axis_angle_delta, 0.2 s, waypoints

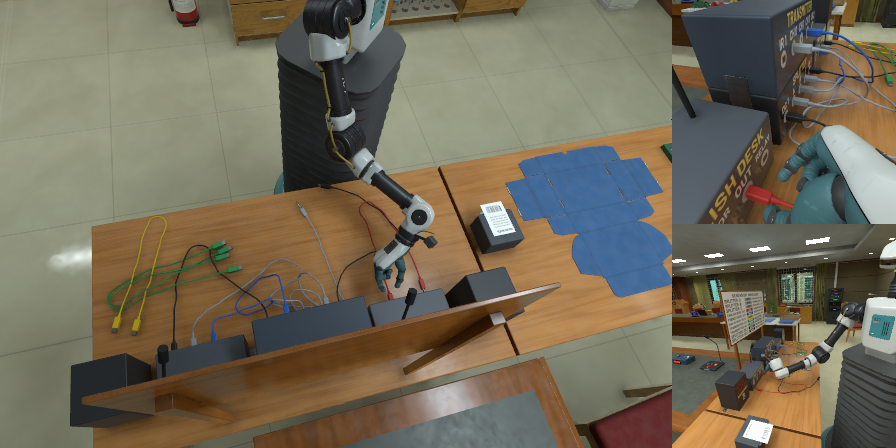R 472 -535 78, 45 -42 -79, -68 -73 0, 15, tips 15 26 124, 15 68 126, 7 43 74, -10 40 66, -21 39 59. Base. Camera 453 -997 1231, -17 42 -89, 86 51 8

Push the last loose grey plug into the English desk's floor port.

position: -3.5 3.3 2.5; rotation: 0.47 0.75 0.47 2.1; gripper: 1.5; thumb: 0.0 -0.1 0.0; index: 0.0 0.0 0.0; middle: -0.1 0.0 0.0; ring: 0.0 0.0 -0.1; little: 0.1 0.0 0.0
